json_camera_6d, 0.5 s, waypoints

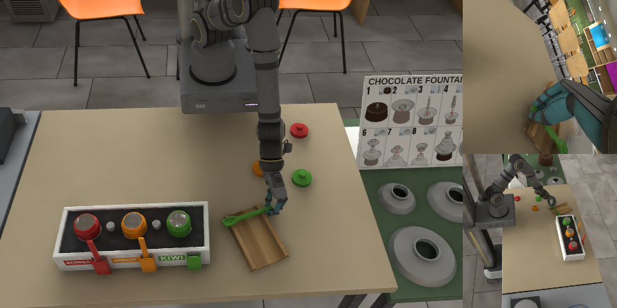R 104 144 1109, -26 70 66, 40 71 -58, 7, tips 13 30 105, 17 49 105, 3 50 105. Base. Camera 962, 2 -64 -77
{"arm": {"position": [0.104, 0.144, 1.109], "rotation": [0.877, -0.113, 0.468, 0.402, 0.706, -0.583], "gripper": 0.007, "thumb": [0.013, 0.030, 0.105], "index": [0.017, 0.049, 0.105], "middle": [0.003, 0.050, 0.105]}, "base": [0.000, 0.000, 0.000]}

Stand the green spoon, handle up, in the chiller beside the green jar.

{"arm": {"position": [0.065, 0.081, 0.974], "rotation": [0.999, -0.012, -0.036, -0.024, 0.532, -0.846], "gripper": 0.000, "thumb": [0.014, 0.045, 0.099], "index": [0.017, 0.040, 0.102], "middle": [0.004, 0.046, 0.103]}, "base": [0.000, 0.000, 0.000]}
